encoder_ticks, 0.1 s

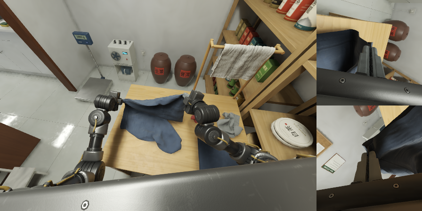R joints 15 28 -49 132 53 -69 110, 529 -200 1065, 88 11 -46, -46 35 -81, 2. L joints 15 2 -8 101 -9 -73 92, 627 202 951, 67 -7 -74, 70 -26 66, 3. Torso joints 872. Base. Head -6 54. Camera 123 -7 1558, 58 -6 -81, -10 -100 0
2215,2363,1489,3555,2652,1268,3296,2,2223,2074,1962,3194,1942,1218,3093,3,872,0,0,2048,1984,2666

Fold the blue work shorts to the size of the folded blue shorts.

2226,2383,1469,3550,2624,1268,3350,1,2221,2075,1964,3191,1940,1220,3091,0,872,0,0,2048,1984,2666
